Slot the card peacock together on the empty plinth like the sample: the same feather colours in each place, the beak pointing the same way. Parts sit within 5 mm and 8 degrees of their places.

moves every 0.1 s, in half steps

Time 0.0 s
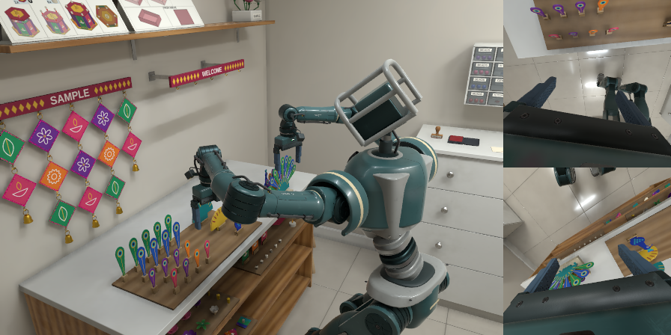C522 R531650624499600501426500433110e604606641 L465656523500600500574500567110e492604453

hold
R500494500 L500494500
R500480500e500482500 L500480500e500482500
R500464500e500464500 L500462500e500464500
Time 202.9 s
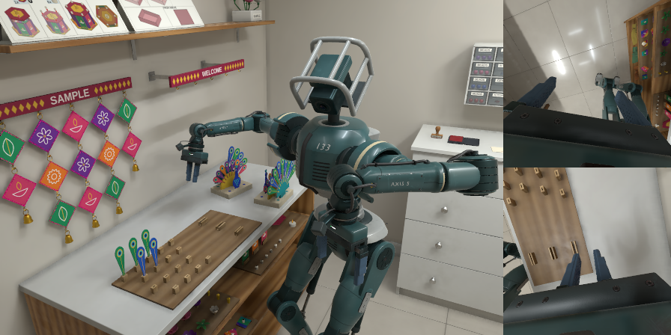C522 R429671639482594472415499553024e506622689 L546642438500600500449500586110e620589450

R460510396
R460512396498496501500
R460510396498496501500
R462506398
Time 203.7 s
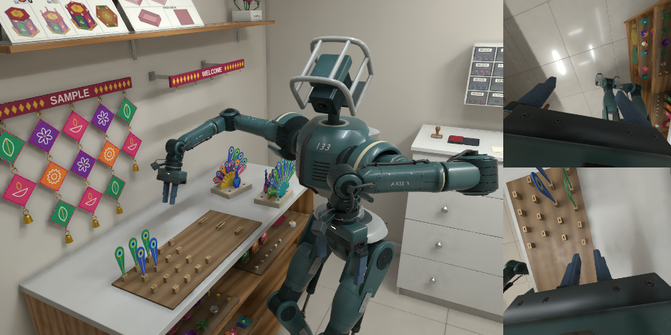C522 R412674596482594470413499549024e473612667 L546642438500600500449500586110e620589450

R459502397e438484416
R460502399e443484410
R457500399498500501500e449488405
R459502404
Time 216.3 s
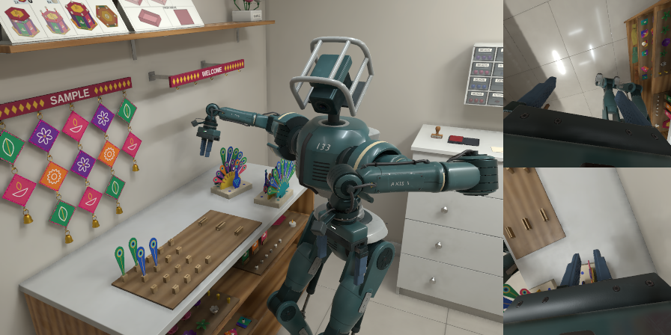C522 R437661687477594474424500565024e523626692 L546642438500600500449500586110e620589450

R462510395505496496500e461492496
R466512394505496496500e458484495
R469514391505496496500e454482493
R471514390505494496500e444484488
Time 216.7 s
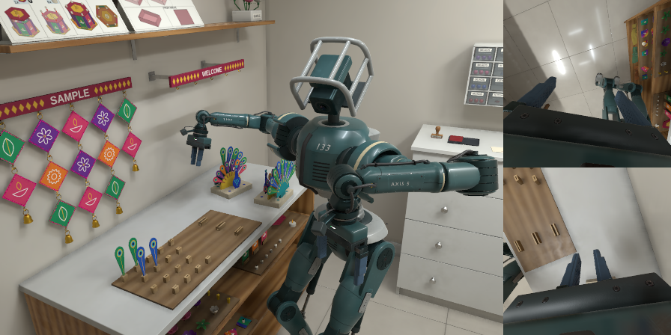C522 R429664665480595477422499563024e514623691 L546642438500600500449500586110e620589450

R474514390506494495500
R477516391506494495500
R481520390506496495500
R482520391506496495500
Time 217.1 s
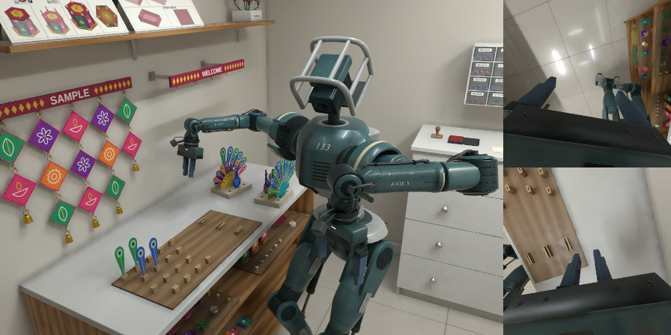C522 R424667642485597481420499560024e500619686 L546642438500600500449500586110e620589450

R481518390506494495500
R481518390506494495500
R482518389506494495500
R481518390506494495500
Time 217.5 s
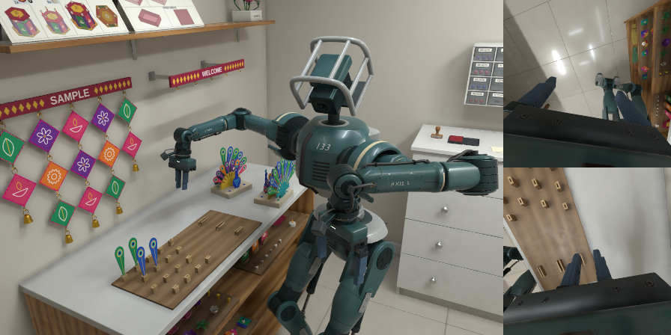C522 R421671618489598486418499557024e483614676 L546642438500600500449500586110e620589450

R481516390505496496500
R481514390505496496500e427478418
R481512390505496496500e429478408
R478508389506496498500e437486405
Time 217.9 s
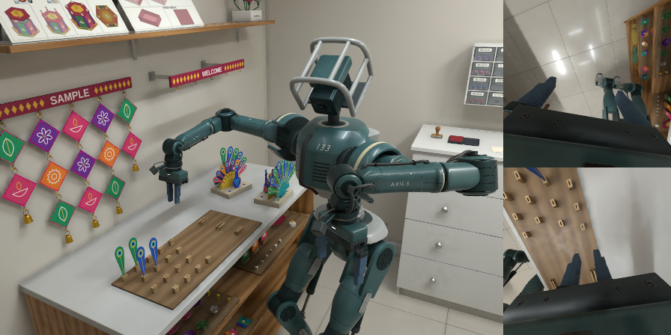C522 R416674595493599489416500554024e467610659 L546642438500600500449500586110e620590450

R480512388506494495500e442494395
R479510391505494496500
R478508389505496496500
R478504387503498497500
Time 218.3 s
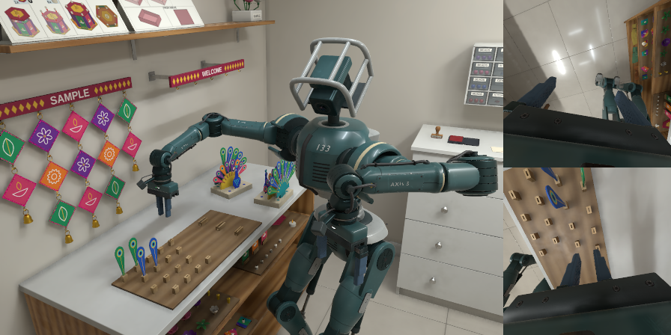C522 R413676575496600493414500551024e457609637 L546642438500600500449500586110e620590450

R478504389504496499500
R477502395504496499500
R481502405503498497500
R485512433502498499500
